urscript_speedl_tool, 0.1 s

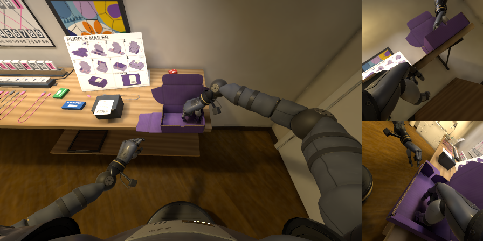R 47 546 430, -1 100 1, -100 -1 0, 20, tips 15 23 124, 15 71 125, 7 44 75, -10 40 66, -22 39 60. L -202 630 335, 26 70 66, -26 71 -65, 20, tips 15 -22 125, 15 -71 126, 6 -43 74, -10 -40 66, -22 -39 60. Base. Head 0 52. Camera 1363, 0 79 62, 100 0 0

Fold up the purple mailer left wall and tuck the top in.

speedl(in_tool([0.000, 0.000, 0.000, 0.00, 0.00, 0.00]), a=5) # right
rq_move(164) # right
set_thumb([-0.010, -0.003, 0.000]) # right
set_index([0.000, 0.000, 0.000]) # right
set_middle([0.000, 0.000, 0.000]) # right
set_ring([0.000, 0.000, 0.000]) # right
set_little([0.000, 0.000, 0.000]) # right
speedl(in_tool([-0.031, -0.048, 0.054, 0.03, -0.01, 0.00]), a=5) # left
rq_move(203) # left
set_thumb([0.000, 0.000, 0.000]) # left
set_index([0.000, 0.000, 0.000]) # left
set_middle([0.000, 0.000, 0.000]) # left
set_ring([0.000, 0.000, 0.000]) # left
set_little([0.000, 0.000, 0.000]) # left
set_base([0.000, 0.000, 0.00])
set_head([0.00, 0.00])
